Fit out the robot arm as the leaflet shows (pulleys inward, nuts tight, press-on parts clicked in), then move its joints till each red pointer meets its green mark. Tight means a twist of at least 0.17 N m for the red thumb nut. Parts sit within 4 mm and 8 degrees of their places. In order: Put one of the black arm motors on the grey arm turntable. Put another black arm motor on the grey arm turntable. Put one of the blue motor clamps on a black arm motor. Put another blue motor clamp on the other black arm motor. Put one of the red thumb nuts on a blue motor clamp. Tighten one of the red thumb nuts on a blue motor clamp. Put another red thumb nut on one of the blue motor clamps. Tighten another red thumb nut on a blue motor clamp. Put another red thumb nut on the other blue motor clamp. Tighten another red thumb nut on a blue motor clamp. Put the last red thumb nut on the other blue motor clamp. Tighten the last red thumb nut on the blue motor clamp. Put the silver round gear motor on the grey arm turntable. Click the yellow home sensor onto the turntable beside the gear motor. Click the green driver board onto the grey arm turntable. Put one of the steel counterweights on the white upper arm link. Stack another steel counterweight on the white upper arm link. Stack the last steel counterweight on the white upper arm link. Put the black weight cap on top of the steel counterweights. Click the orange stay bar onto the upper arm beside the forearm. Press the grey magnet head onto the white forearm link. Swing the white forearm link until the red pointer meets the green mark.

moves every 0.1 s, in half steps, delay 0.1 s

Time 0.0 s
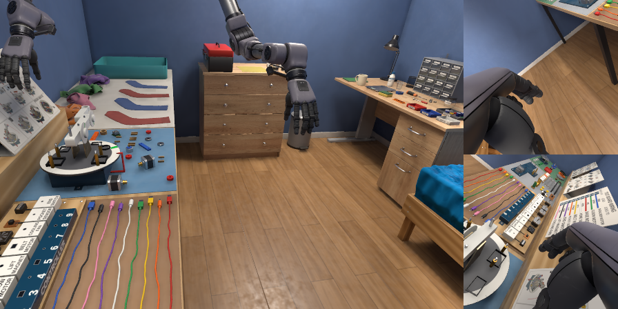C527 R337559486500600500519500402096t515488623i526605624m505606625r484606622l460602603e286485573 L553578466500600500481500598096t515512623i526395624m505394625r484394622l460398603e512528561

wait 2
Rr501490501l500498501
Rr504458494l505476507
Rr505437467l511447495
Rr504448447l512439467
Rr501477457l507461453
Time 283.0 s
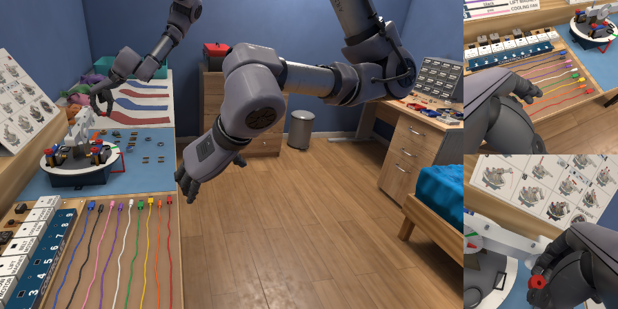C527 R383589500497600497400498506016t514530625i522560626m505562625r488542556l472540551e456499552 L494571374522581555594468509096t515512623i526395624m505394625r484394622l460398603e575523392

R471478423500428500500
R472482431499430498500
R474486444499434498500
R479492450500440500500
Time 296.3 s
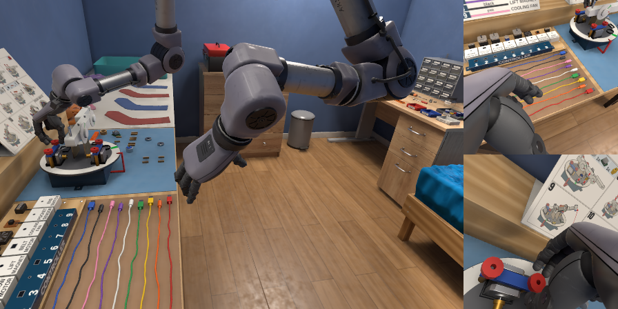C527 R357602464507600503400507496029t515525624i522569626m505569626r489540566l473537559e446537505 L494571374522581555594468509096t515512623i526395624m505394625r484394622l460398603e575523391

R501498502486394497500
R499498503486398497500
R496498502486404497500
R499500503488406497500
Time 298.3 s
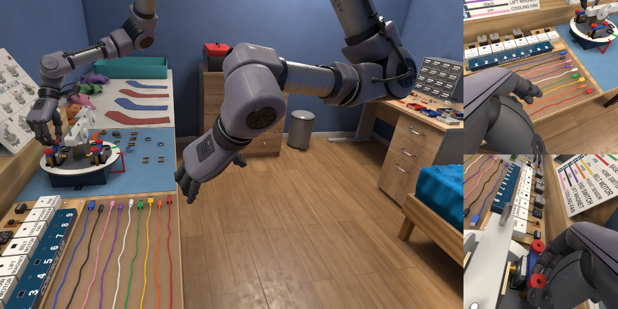C527 R358603465511599499476502403016t515531624i522562625m505562625r489541560l473537554e418522525 L494571374522581555594468509096t515512623i526395624m505394625r484394622l460398603e575523391

R502500499509596505500t502516495i499492498m500492497r500501497l500501498
R501500497511594504500t502515496i499493498m500493498l500501498
R499500498512600503500t502513496i500494498m500494498r500501498
R500500500512606503500t502512497i500495499m500495499l500501499
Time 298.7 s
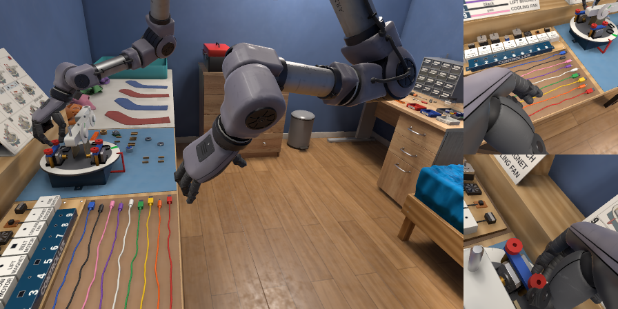C527 R357602464508600499418506443017t515530624i522561625m505562625r488542557l473539552e436528523 L494571374522581555594468509096t515512623i526395624m505394625r484394622l460398603e575523392

R499502498512610503500t502511497i500496499r500501499l500501499
R499502498514608503500t502510497m500496499l500501499
R499500498514608503500t501509498i500497499
R499500498514608503500m500497499l500501500
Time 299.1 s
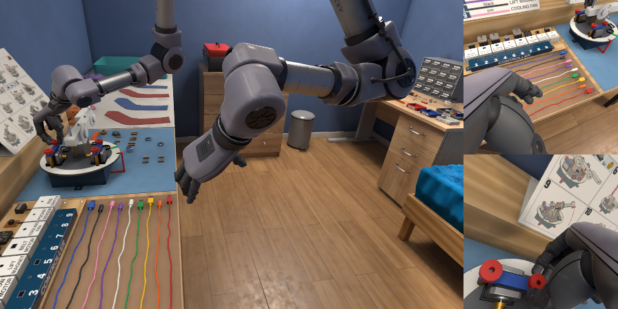C527 R357602464507600502402507521017t515530624i522561625m505562625r488543556l472540551e446538504 L494571374522581554594468509096t515512623i526395624m505394625r484394622l460398603e575523392

R499500498514610503500t501508498r500500501
R499500498514610503500l500500501
R500500500513608501500i500498500
R498500501513608501500t501506499m500497499
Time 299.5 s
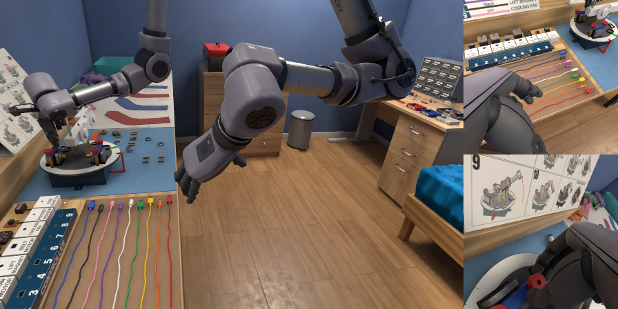C527 R357603464508600504450500587018t515530624i522562625m505563626r488543556l472540551e439541483 L494571374522581555594468509096t515512623i526395624m505394625r484394622l460398603e575523392

R498500501513594499500t500502500i500499500m500499500
R500498500510578498500t500499500i500500499m500500499l500500499
R500498500508548499500m500501500
R500498500504518498500t500499500i500501500
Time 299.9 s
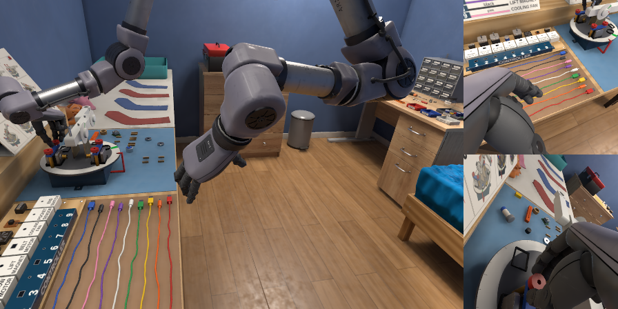C527 R357602465510599505512493599020t514529625i522563625m505564626r488543556l472540551e422537470 L494571374522581555594468509096t515512623i526395624m505394625r484394622l460398603e575523392

Rt500499500i500501500m500501500
Rt500497500i500503500m500502499
Rt501495500i501506500m500505500r500499502l500499502
Rt501497500m500504500r500499505l500499504
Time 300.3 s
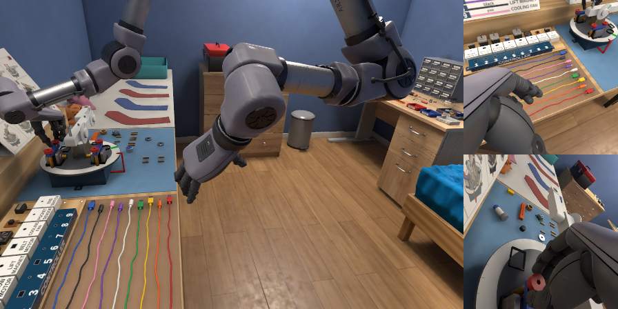C527 R357602464511599506516492598024t514527625i522565625m505566625r488543556l472540551e419536469 L494571374522581555594468509096t515512623i526395624m505394625r484394622l460398603e575523392

Ri500503500r500499505l501498505
R500500500500498500500r500499505l500498505
R502500499497472499500r500499504l500499505
R502498499495440498500r500499504
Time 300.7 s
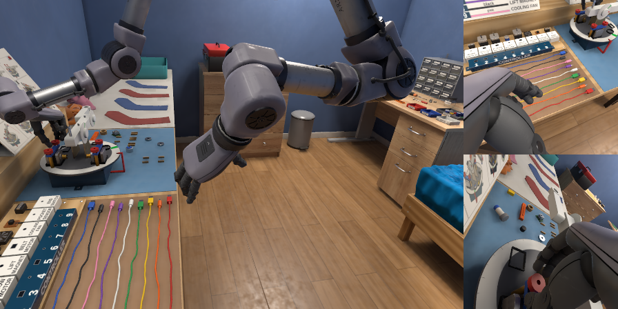C527 R357602464511599506513493599030t515524625i522569625m505569626r489541563l473537557e419536469 L494571374522581555594468509096t515512623i526395624m505394625r484394622l460398603e575523392

R504498498491414500500
R502500499488400498500
R503500501488396498500
R502500499488392498500
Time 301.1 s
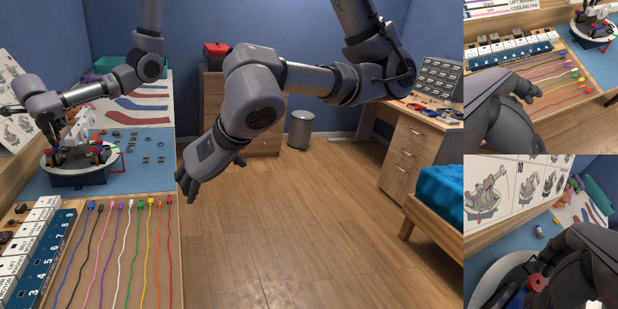C527 R357602464509599506449500586030t515524625i522569625m505569626r489541566l473538559e434540478 L494571374522581555594468509096t515512623i526395624m505394625r484394622l460398603e575523392

R503500501488392498500
R501500502487390499500
R501498502487390499500
R501498502487392499500
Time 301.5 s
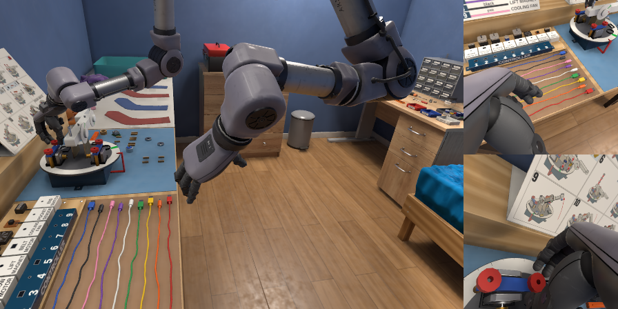C527 R357602464507600504402506521030t515524625i522569625m505569626r489541566l473538559e446539497 L494571374522581555594468509096t515512623i526395624m505394625r484394622l460398603e575523391

R500498500486394497500
R501498502485392496500
R499498503486398497500
R499498503486404497500
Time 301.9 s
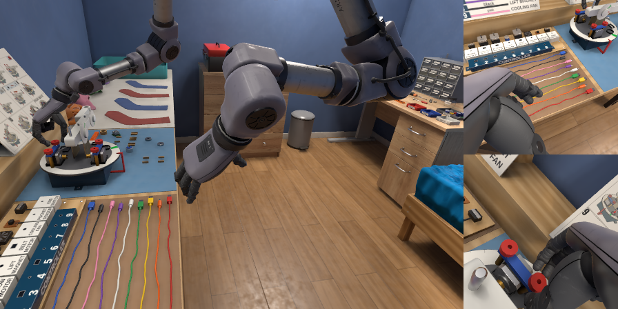C527 R358602464507600502413507451030t515524625i522569625m505569626r489541566l473538559e441531519 L494571374522581555594468509096t515512623i526395624m505394625r484394622l460398603e575523391

R498498501488406497500
R498498501489408496500
R498498501489404494500
R498496501487398495500
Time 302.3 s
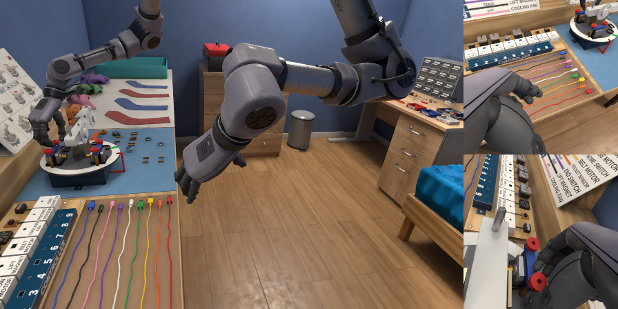C527 R358603465509600500476502403030t515524625i522569625m505569626r489541566l473538559e424522527 L494571374522581555594468509096t515512623i526395624m505394625r484394622l460398603e575523392

R496494500485394496500t500504500i500498500m500496500
R497496497487390495500t500506500i500496500m500494500
R498498496489396494500i500496500m500494499
R501502497491410493500t500505499i500495500m500495499
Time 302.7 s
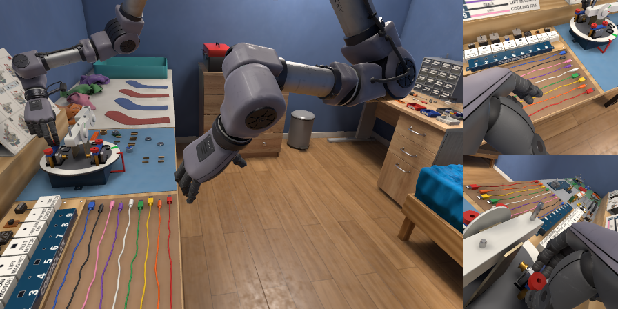C527 R357602465511599498552493415022t515528625i522566625m505565626r489541566l473538559e408524511 L494571374522581554594468509096t515512623i526395624m505394625r484394622l460398603e575523392

R500502500496442495500t500502499i500499500m500498499
R501500497504504498500t501512497i500496499m500494498r500500499l500500499
R502500499509560500500t501520493i499492497m500491496r500500497l500500497
R503502501510590502500t501521493m500491496
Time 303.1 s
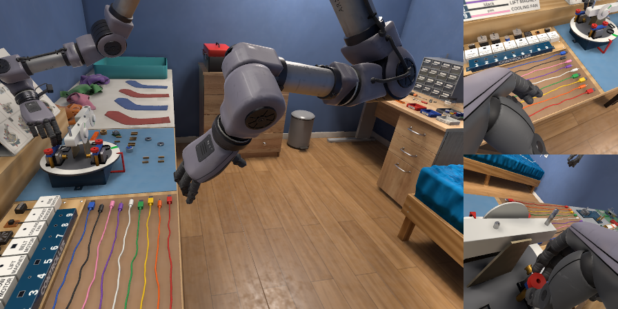C527 R357603465513599499568491427018t516530624i522563625m505563625r489541565l473538559e401525497 L494571374522581555594468509096t515512623i526395624m505394625r484394622l460398603e575523392

R502500499510604502500t502521492i499492497m500490495r500500497
R502500499510608502500t502520493m500490496r500500497l500500498
R502502499510608502500l500500498
R502500499508600503500r500500497l500500498
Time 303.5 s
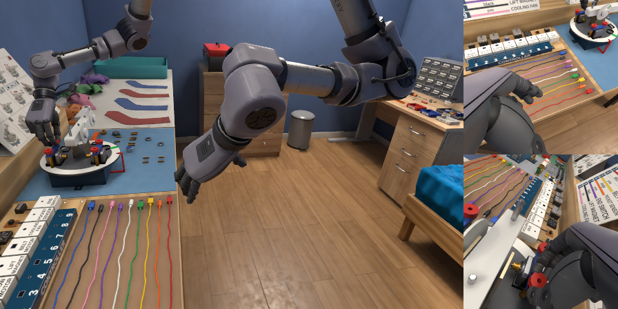C527 R358603465511599499507499400016t515532624i522563624m505563624r489541562l473538556e414523520 L494571374522581555594468509096t515512623i526395624m505394625r484394622l460398603e575523391

R501500497509596505500l500501498
R501500497509594505500r500501497l500501498
R501500497509594505500
R501500497511600504500t502519493i500494498r500501498l500501498
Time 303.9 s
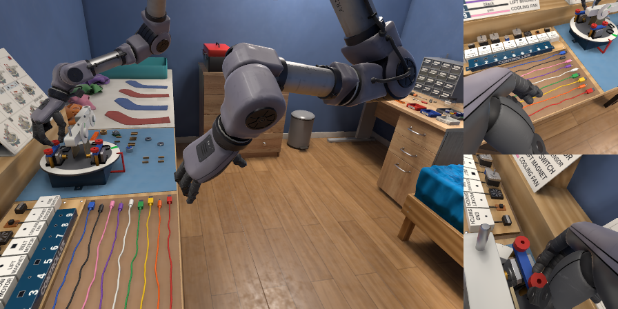C527 R358603465508600499432505427016t515532624i522562624m505563625r488541558l473538553e431525526 L494571374522581555594468509096t515512623i526395624m505394625r484394622l460398603e575523392

R499500498512606503500
R499500498512606503500r500501499
R499500498513606505500
R497500499514608503500
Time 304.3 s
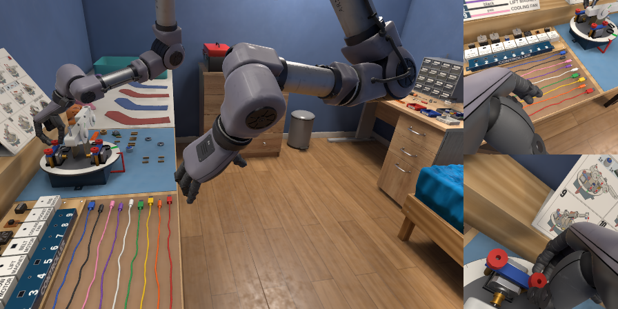C527 R358603464507600501400507497016t515531624i522563624m505563625r488542556l472539551e446535511 L494571374522581555594468509096t515512623i526395624m505394625r484394622l460398603e575523392

R497500499514610503500
R497500499514608503500
R497498499513608501500
R498498501513608501500
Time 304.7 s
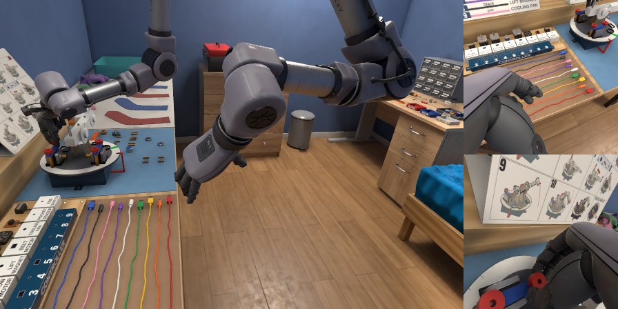C527 R357603464507600504430502571016t515531624i522562624m505563625r488543556l472539551e443541488 L494571374522581554594468509096t515512623i526395624m505394625r484394622l460398603e575523392

R498498501515608500500t502518494i500494499m500491497l500501499
R498498501513598501500t501508498i500497500m500496499
R498498501511586500500t500499500i500499500m500500499l500499500
R501498502508556499500i500500499m500500499l500499501
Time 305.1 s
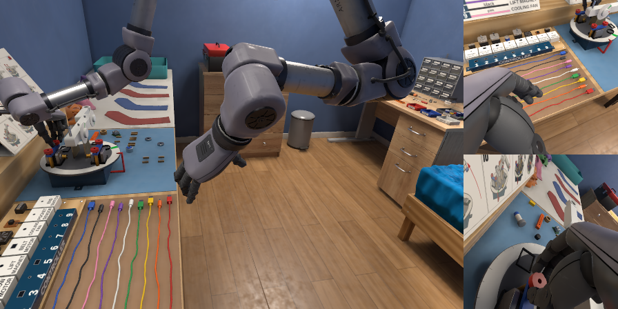C527 R357603464509599506499494600017t515531624i522563624m505564626r488543556l472540551e426538472 L494571374522581554594468509096t515512623i526395624m505394625r484394622l460398603e575523392

Rt500499500i500501499m500500499
R502498499i500502500m500501500
Rt501499500i500502500m500502500
Rt501497500i500503500m500503500
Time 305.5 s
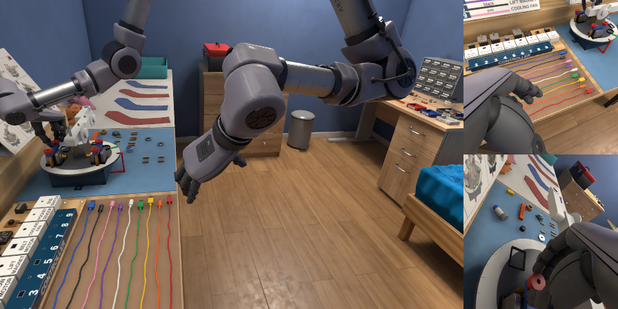C527 R357603464511599507516492598021t514529624i522564624m505565625r488543556l472539552e420536468 L494571374522581555594468509096t515512623i526395624m505394625r484394622l460398603e575523392

R500498500497478499500i500503500
R500496500493444499500t500497500m500502500r500499502l500500501
R502496499490418498500i500502501r500499505l500499504
R502498499488398498500m500501500r500499505l500499505
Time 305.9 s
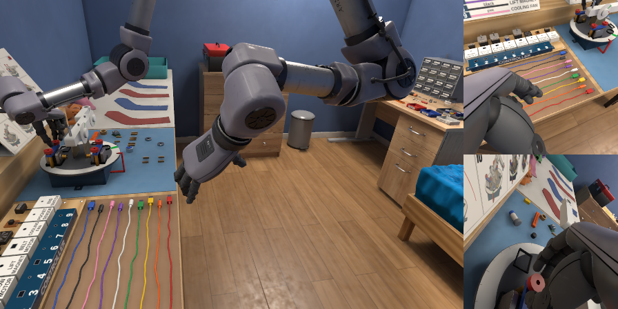C527 R357602464510599506488495599027t515526624i522567624m505568625r488542557l473539552e424538471 L494571374522581555594468509096t515512623i526395624m505394625r484394622l460398603e575523392

R500500500488390498500r500499506l500499505
R501500502488388498500r500499505l500499504
R501498502487388499500r500499504
R501498502487388499500l500500502
